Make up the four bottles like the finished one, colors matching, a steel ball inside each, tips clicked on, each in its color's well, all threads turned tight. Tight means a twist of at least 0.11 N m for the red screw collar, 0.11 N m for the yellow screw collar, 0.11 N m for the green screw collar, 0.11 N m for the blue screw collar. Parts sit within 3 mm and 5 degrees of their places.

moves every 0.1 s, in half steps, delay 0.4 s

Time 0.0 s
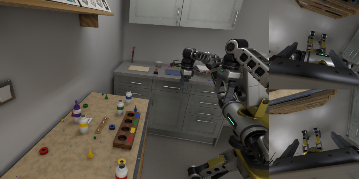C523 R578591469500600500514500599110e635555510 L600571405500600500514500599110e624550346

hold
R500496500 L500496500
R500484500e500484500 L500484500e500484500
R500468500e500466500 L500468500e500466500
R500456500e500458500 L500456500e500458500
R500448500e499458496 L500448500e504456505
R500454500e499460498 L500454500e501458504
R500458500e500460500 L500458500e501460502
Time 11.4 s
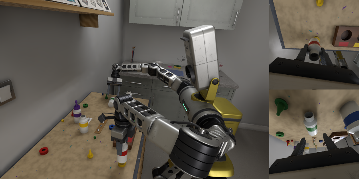C523 R465627504497575434600505501060e538579527 L493621371500600500532500595043e534560309

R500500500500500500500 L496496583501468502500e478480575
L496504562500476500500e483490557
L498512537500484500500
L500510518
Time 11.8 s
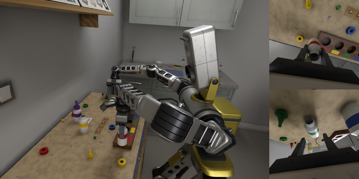C523 R464630506497573432600500495060e536582525 L492618392500600500505500600043e525554326

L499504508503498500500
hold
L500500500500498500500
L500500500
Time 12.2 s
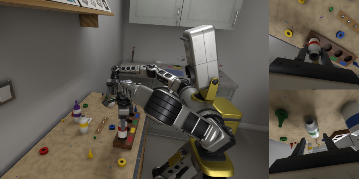C523 R464630506497573432600500495060e536582525 L491620404500600500489500599043e521551339

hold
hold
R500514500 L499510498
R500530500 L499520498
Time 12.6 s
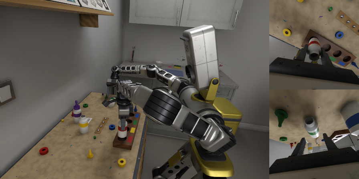C523 R465630506497573432600500495060e536582525 L491620405500600500488500599043e520552340

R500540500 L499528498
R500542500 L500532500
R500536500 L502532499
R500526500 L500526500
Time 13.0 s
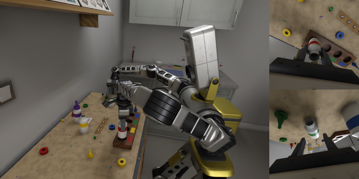C523 R465632506497573432600500495060e536582525 L491622405500600500488500599043e520552340

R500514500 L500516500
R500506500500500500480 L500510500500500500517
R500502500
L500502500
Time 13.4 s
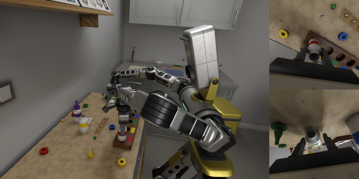C523 R465640506497573432600500495060e535586525 L491628404500600500488500599043e519555340

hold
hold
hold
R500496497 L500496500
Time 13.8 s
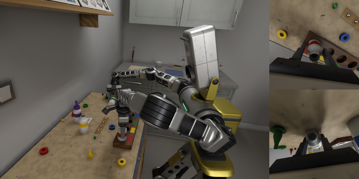C523 R465642506497573432600500495042e535587525 L491630404500600500488500599060e518556340

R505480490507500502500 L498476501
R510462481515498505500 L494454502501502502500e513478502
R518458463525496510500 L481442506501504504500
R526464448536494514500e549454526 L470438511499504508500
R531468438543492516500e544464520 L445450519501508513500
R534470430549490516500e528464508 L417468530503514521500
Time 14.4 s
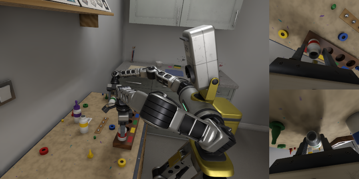C523 R465639504496575434600501495042e536585526 L490626405500600500488500599060e518555340

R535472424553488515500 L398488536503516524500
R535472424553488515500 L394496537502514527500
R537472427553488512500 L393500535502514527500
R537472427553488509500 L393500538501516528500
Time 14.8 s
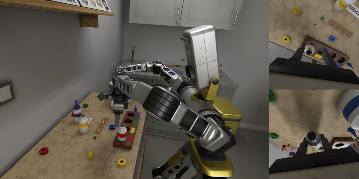C523 R471631493490590458599513502042e546576532 L481614408492600501493498600060e520551343

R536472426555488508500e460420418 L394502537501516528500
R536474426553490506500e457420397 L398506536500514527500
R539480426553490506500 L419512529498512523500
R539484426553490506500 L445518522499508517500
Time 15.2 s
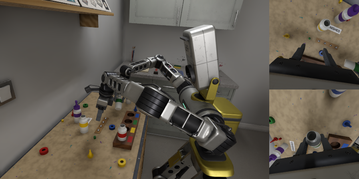C523 R479624476481598496596520518042e546564527 L457613416473596505505497600060e515556354

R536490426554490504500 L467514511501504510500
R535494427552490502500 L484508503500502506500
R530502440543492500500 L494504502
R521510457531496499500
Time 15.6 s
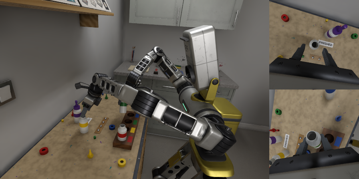C523 R488619460473590534593515534042e536547505 L438615422458590507516499599060e512564366

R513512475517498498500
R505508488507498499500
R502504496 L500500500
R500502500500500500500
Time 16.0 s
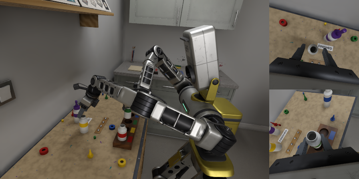C523 R495618446469572562590503543042e530541474 L435617423455589508517500599060e511567369

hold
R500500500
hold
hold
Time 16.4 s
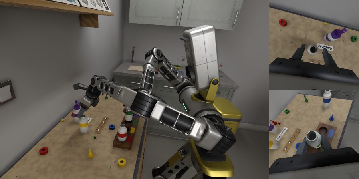C523 R496620443468568566590500544042e528543466 L435617423455589508517500599060e511567369

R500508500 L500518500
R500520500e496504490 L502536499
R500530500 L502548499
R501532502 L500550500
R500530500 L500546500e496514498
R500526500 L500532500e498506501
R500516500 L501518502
